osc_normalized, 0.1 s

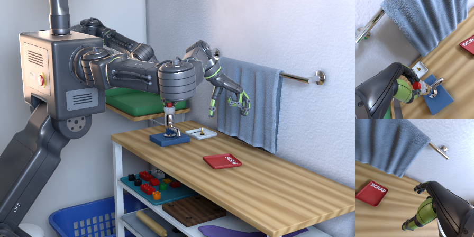R 412 -363 226, 0 1 -100, 93 -36 -1, 92, tips 15 -7 124, 24 101 125, 6 101 125, -10 40 66, -21 39 60. L 483 60 158, 0 1 -100, -98 21 1, 16, tips 14 -31 124, 24 -62 125, 6 -62 125, -10 -43 56, -22 -41 51. Base. Camera -692 -1605 681, 57 78 -28, 81 -59 0

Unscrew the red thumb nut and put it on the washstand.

[0.000, 0.000, 0.000, 0.000, 0.000, 0.000, -0.92, 0.000, 0.000, 0.000, 0.000, 0.000, 0.000, 0.000, 0.000, 0.000, 0.000, 0.000, 0.000, 0.000, 0.000, 0.000, 0.002, -0.003, 0.000, -0.005, 0.001, 0.347, 0.98, 0.000, 0.000, 0.000, 0.000, 0.000, 0.000, 0.000, 0.000, 0.000, 0.000, 0.000, 0.000, 0.000, 0.000, 0.000, 0.000, 0.000, 0.000]
